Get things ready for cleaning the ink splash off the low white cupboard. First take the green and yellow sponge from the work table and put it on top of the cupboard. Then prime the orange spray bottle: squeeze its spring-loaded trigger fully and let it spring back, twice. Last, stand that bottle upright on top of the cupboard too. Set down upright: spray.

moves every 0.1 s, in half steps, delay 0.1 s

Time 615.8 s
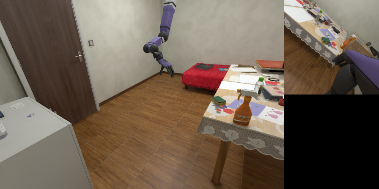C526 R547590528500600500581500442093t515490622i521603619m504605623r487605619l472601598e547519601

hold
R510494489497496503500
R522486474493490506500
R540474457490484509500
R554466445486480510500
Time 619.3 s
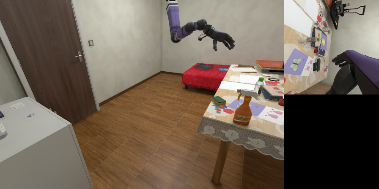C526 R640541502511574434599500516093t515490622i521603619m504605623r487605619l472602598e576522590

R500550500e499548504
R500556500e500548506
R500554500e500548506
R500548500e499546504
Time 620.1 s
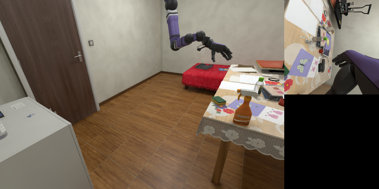C526 R640561502511574434599500516093t515490622i521603619m504605623r487605619l472602598e576540591

R500542500e500544500
R500544500e500544502
R500542500e500544502
R500544500e500544502
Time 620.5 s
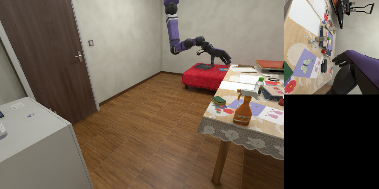C526 R640568502511574434599500516093t515490622i521603619m504605623r487605619l472602598e576548591

R500542500e500544500
R500542500e500544500
R500542500e500544500
R500542500e500544500
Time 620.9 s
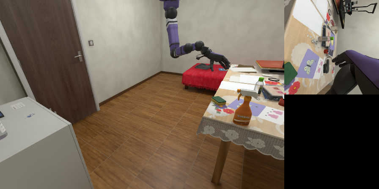C526 R640578502511574434599500516093t515490622i521603619m504605623r487605619l472602598e576557591

R500544500e500544502
R500544500e500544502
R500544500e500544500
R500544500e500546500
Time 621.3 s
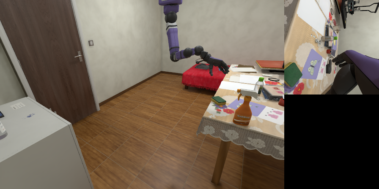C526 R640587502511574434599500516093t515490622i521603619m504605623r487605619l472602598e576566591

R500542500e500546500
R500544500e500546500
R500544500e500546500
R500546500e500546500
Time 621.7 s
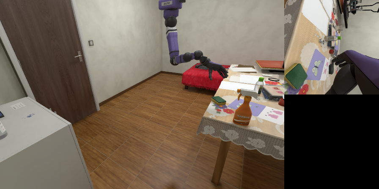C526 R640596502511574434599500516093t515490622i521603619m504605623r487605619l472602598e576575591

R500546500e500546502
R500544500e500544500
R500544500e500544500
R500544500e500544502
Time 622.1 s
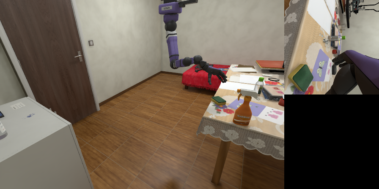C526 R640604502511575434599500516093t515490622i521603619m504605623r487605619l472602598e576584591

R500544500e500544500
R500544500e500544502
R500542500e500544500
R500538500e500544498
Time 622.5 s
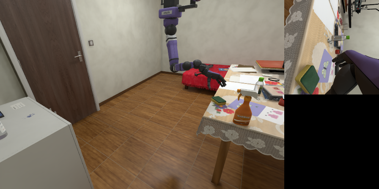C526 R640614502511574434599500516093t515490622i521603619m504605623r487605619l472602598e576593591

R500532500e500542494
R500524498e501532496
R500514498e500520498
R500506500
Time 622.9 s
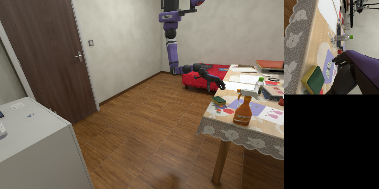C526 R640620502511574434599500516093t515490622i521603619m504605623r487605619l472602598e576601590

hold
R500502500
hold
hold
hold
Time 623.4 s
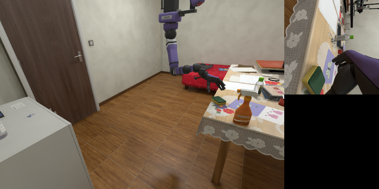C526 R640620502511575434599500516093t515490622i521603619m504605623r487605619l472602598e576602590

R501516489t500502500i500499500m500499500r500498500l500499501
R504532476t500507501i500497501m500498500r500495500l500497502
R508544465t500502500i500499500m500499500
R507546461t500505501i500498501m500498500r500496500l500497502
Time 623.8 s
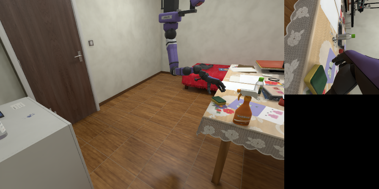C526 R641624499511575434599500516093t515494622i521602620m504604623r488602620l472600600e577601590

R507550461498502499500t500501499i500499500m500497500
R505550464t500503500i500498501m500495500r500495500l500496502
R506544467t500503499i500497501m500495500r500496500
R505532472t500504500i500496501m500495500
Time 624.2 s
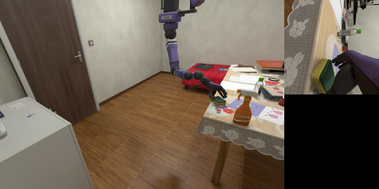C526 R642634492511574434599500516088t515497622i521600620m504600623r488597620l472596602e578600588

R504520484i500496501m500496500
Rt500503500i500498500m500499500
Rt500508501i500497501m500498500
Rt500504500i500497501m500495500r500496500l501497501
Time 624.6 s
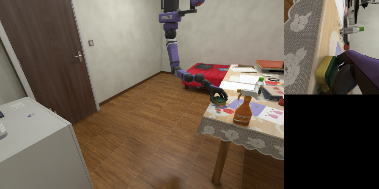C526 R643638489511574434599500516080t515501622i521596621m504596623r488595620l472594602e578599586

Rt500510500i500489502m500488500r500489500l501490504
Rt500508499m500488500r500489500
Rt500508500i500492501m500489500r500489500l500492503
Rt500506500i500495500m500495500r500496500
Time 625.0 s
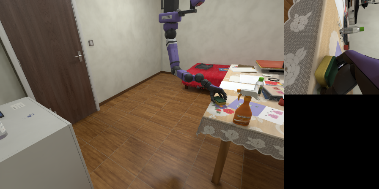C526 R643638489511574434599500516063t515509622i521587623m504586623r488586620l472586605e578599586

Rt500506500m500495500r500496500l500497501
Rt500504500i500497500
Ri500496500
Rt500504500i500496500
